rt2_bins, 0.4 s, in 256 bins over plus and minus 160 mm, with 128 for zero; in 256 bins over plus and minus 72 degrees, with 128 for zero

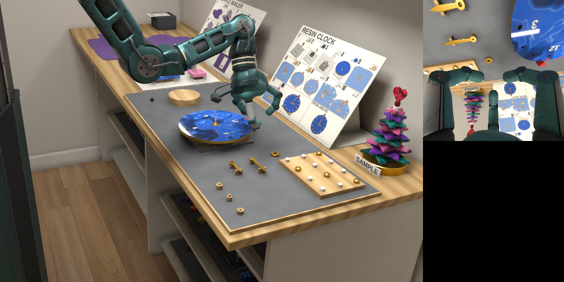R 538 152 963, 37 16 -91, 25 93 27, 38, tips 0 -27 137, 24 14 136, -24 14 137. Base. Camera 320 -984 1467, 7 89 -45, 100 -6 4

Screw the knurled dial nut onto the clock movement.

0 105 96 116 113 159 169 190 128 128 128 128 128 128 128 128 128 128 128 128
